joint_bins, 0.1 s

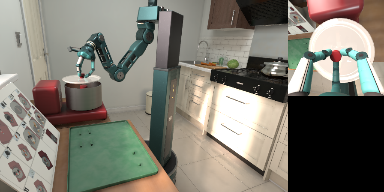R joints -68 35 123 28 -102 159, 203 470 249, 4 33 -94, 29 -91 -30, 25, tips 0 -21 152, 18 11 152, -18 10 151. Torso joints 614. Base. Camera -583 1102 445, 48 -82 -31, -85 -52 4

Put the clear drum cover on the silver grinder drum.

127 126 128 127 130 127 19 128 128 128 128 128 128 128 128 128 128 128 128 128
